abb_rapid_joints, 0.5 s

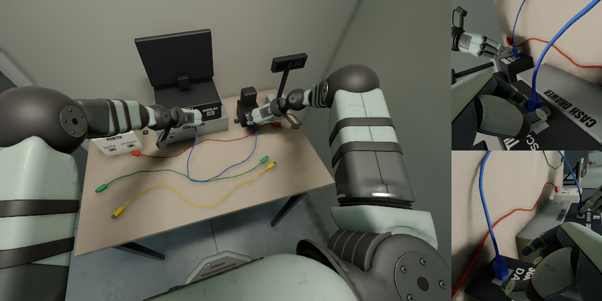R joints 106 22 -17 66 -59 -15 -102, 606 -295 72, 57 0 -82, -6 100 -4, 26, tips 12 13 105, 13 66 105, 6 37 62, -8 34 55. L joints 117 -11 12 78 -23 3 -99, 629 -48 132, 73 -3 -68, 18 97 16, 2, tips 26 -33 102, 12 -56 106, 6 -38 52, -8 -36 47. Torso joints 763. Base. Head -17 56. Camera 125 -23 663, 53 -16 -83, -29 -96 0
T_ROB_R: MoveAbsJ [106.0,22.5,-16.6,65.8,-58.9,-14.8,-101.6], vmax, fine, tool0;
T_ROB_R: g_MoveTo 25.7;
T_ROB_R: Set_thumb [12.4,13.1,104.7];
T_ROB_R: Set_index [12.6,65.7,105.5];
T_ROB_R: Set_middle [5.6,36.9,62.0];
T_ROB_R: Set_ring [-8.3,33.9,55.5];
T_ROB_L: MoveAbsJ [117.4,-11.3,11.9,78.3,-23.2,3.3,-99.4], vmax, fine, tool0;
T_ROB_L: g_MoveTo 1.6;
T_ROB_L: Set_thumb [25.8,-32.8,102.1];
T_ROB_L: Set_index [12.2,-56.3,106.3];
T_ROB_L: Set_middle [5.8,-37.6,52.4];
T_ROB_L: Set_ring [-8.4,-35.8,47.2];
Set_torso [762.8];
Set_base [0.0,0.0,0.0];
Set_head [-17.1,56.1];

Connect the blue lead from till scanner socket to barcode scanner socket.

T_ROB_R: MoveAbsJ [106.0,22.5,-16.6,65.7,-58.9,-14.8,-101.6], vmax, fine, tool0;
T_ROB_R: Set_thumb [12.5,12.5,104.7];
T_ROB_R: Set_index [12.8,66.5,105.4];
T_ROB_R: Set_middle [5.6,37.1,61.9];
T_ROB_R: Set_ring [-8.3,34.0,55.0];
T_ROB_L: MoveAbsJ [119.0,-8.6,15.8,89.6,-21.8,17.8,-94.3], vmax, fine, tool0;
T_ROB_L: g_MoveTo 13.7;
T_ROB_L: Set_thumb [13.5,-21.7,104.0];
T_ROB_L: Set_index [12.2,-58.6,105.6];
T_ROB_L: Set_middle [5.8,-36.7,59.3];
T_ROB_L: Set_ring [-8.4,-33.9,54.0];
Set_base [-0.4,0.0,0.0];
